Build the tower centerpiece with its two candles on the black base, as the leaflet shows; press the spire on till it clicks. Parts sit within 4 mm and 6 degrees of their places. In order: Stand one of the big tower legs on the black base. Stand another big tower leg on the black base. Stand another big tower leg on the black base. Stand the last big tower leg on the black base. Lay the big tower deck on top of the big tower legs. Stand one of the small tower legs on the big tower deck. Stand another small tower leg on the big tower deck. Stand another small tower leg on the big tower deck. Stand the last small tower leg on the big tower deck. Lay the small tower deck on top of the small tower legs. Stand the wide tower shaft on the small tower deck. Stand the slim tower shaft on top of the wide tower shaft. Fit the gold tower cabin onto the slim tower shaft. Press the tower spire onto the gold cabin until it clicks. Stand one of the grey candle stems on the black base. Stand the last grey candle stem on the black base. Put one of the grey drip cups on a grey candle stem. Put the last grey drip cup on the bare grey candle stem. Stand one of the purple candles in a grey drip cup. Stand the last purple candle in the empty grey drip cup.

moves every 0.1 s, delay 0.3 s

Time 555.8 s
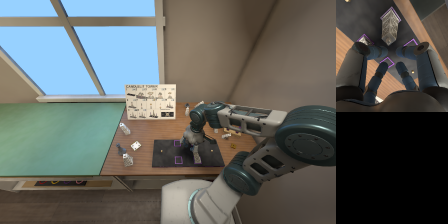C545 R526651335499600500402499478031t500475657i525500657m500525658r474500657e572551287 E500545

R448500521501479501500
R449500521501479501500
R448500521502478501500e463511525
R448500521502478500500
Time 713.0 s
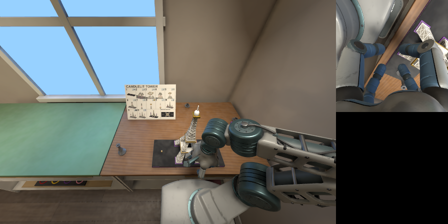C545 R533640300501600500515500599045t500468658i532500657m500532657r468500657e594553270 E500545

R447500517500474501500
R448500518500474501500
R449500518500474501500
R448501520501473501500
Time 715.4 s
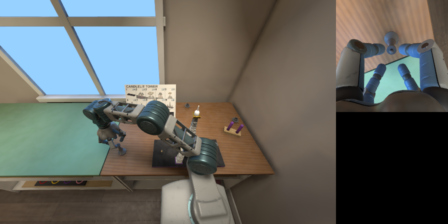C545 R420654339500600499406500466045t500468658i532500657m500532657r468500657e488576317 E500545

R501510500
R501520500
R500525500
R500525500
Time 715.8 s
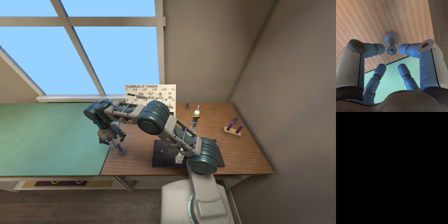C545 R420656339500600500406500466045t500468658i532500657m500532657r468500657e488576317 E500545

R501523500
R501517500
R500509500
R500503500
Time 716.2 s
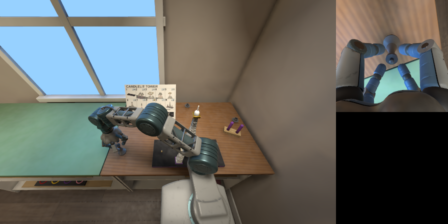C545 R421667339500600499406500466045t500468658i532500657m500532657r468500657e486580318 E500545

hold
Rt500506500i495500500m500495500r505500500
Rt500512500i489500500m500489500r511500500
Rt500512500i489500500r511500500
Rt500513500i488500500m500489500r512500500
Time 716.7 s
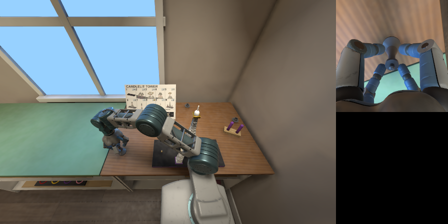C545 R420669339500600500406500466044t500469658i531500657m500531657r469500657e486581318 E500545

Ri488500500m500489500r512500500
Ri495500500m500490500r505500500
Rt500504500i495500500m500495500r505500500
Rt500508496i490500495m500492495r510500495
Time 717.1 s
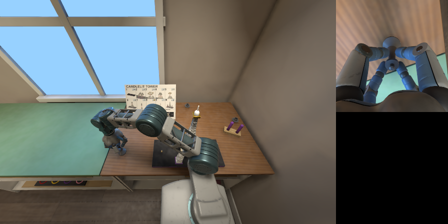C545 R420669339500600500406500466015t500484658i518500658m500518657r482500658e486581318 E500545

Rt500520487i471500481m500474482r528500481
Rt500528480i461500469m500462470r539500469
R500499500t500524484i465500474m500466475r534500474
R500496500t500525482i463500470m500464471r537500471
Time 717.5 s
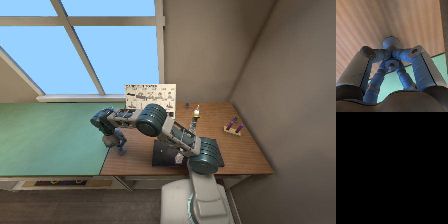C545 R420669339500600500406500466010t500486658i515500658m500515657r486500657e486581318 E500545

R500492500t500527481i461500468m500462469r538500469
R500488500i460500467m500461468r539500468
R500486500t500528480i459500465m500460466r541500466
R500490500t500529479i458500464m500459465r541500465
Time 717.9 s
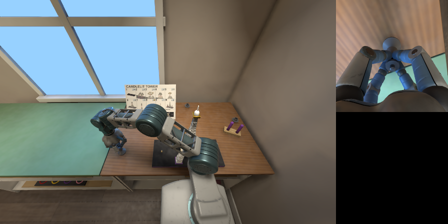C545 R420668339500600500406500466008t500487656i513500657m500514656r487500657e486580318 E500545

hold
R500499500
hold
R501498500
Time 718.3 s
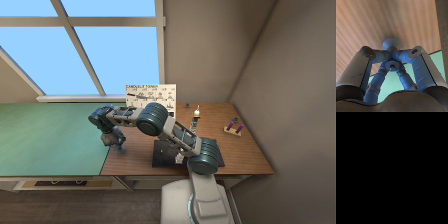C545 R420663339500600500406500466007t500488656i513500657m500514656r487500656e487578318 E500545

R503490500
R508481500
R525482499
R542489499e539483497
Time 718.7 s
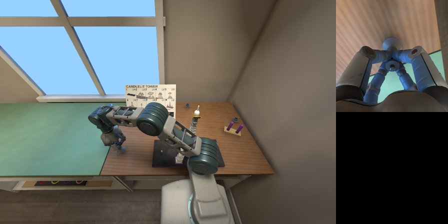C545 R421662339500600500406500466007t500488656i513500657m500514656r487500656e488578317 E500545

R552494499
R555497499
R556499498
R557500498
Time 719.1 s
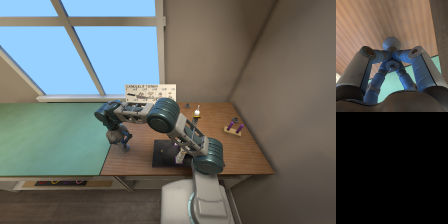C545 R439656338499600500406499466007t500488656i513500657m500514656r487500656e502570316 E500545

R557500498499500500500
R556500498
R555499498
R552499499
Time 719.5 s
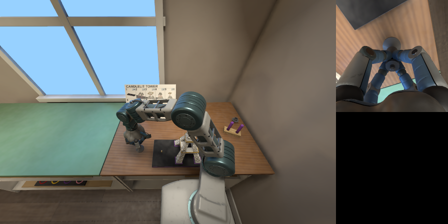C545 R463656337499600500406499466007t500488656i513500657m500514656r487500656e522562312 E500545

R546500499
R538502499
R525505499
R514508500
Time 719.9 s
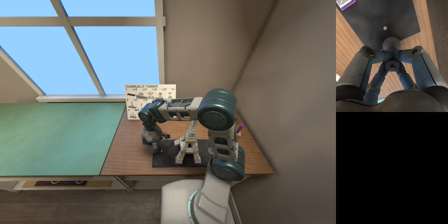C545 R485656337499600499406498466007t500488656i513500657m500514656r487500656e540557307 E500545

R506506500
hold
hold
hold
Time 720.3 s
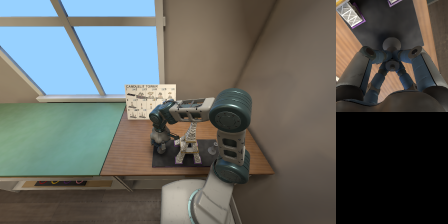C545 R490659337499600499406499466007t500488656i513500657m500514656r487500656e544556306 E500545

Rt500528480
hold
R500501500
R500502500
R500503500
R500503500
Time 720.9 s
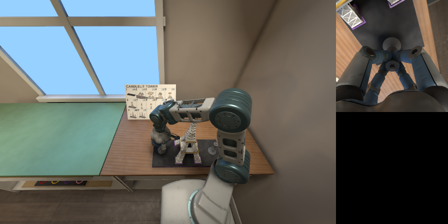C545 R490659337499600499406499466007t500488656i513500657m500514656r487500656e544556306 E500545

R500504500
R500504500
R500505500
R500505500
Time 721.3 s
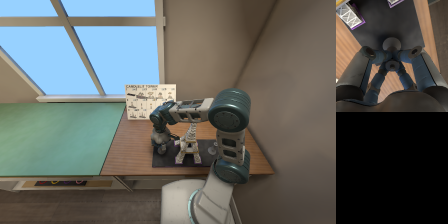C545 R490660337499600499406499466007t500488656i513500657m500514656r487500656e543556306 E500545

R500505500
R500505500
R500505500
hold
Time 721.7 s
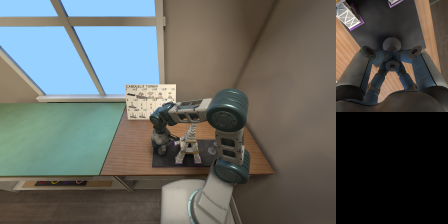C545 R490663337499600499406499466007t500488656i513500657m500514656r487500656e542557307 E500545

hold
Rt500522486i466499474m500467475r533499475
Rt500508496i487500493m500488493r512500493
Rt500499500i501500500m500501500r499500500
Rt500497500i503500500m500503500r497500500
Rt500495500i505500500m500505500r495500500
Rt500485500i515500500m500515500r485500500
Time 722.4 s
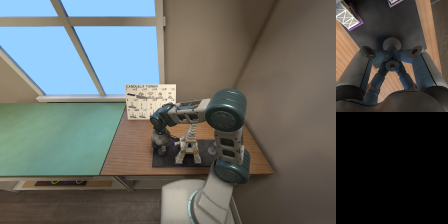C545 R490663337499600499406499466010t500486657i514500657m500515657r486500657e542557307 E500545

Rt500485500
Rt500490500i510500500m500509500r490500500
Ri503500500
hold
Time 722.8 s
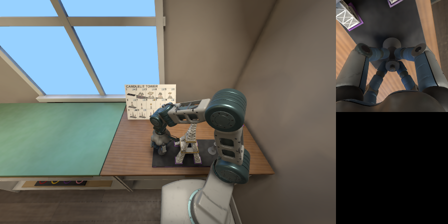C545 R490664337499600499406499466038t500471657i528500657m500529657r472500657e542557307 E500545

R500498500
R500489500t500500501m500500501
R500477500t500496501i504500501m500504501r496500501
R500465501500502500500i504500500
R500457505500505500500t500497500m500503500
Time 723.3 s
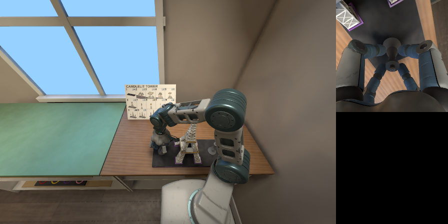C545 R490662337499600499406499466041t500470657i529500657m500530657r470500657e542556307 E500545

R501461520500513499500
R502469537500521499500
R507480548500524499500
R514489551500525499500e496510519
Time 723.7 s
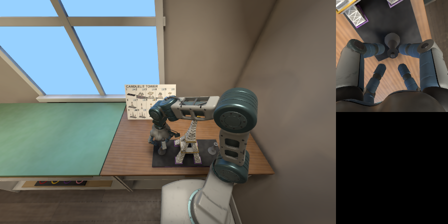C545 R490647339499600500404499471048t500466658i533500657m500533658r467500658e548554305 E500545

R523495549501525500500e501510518
R531499545501525500500e505506516
R537500540501525500500
R541500535501525499500
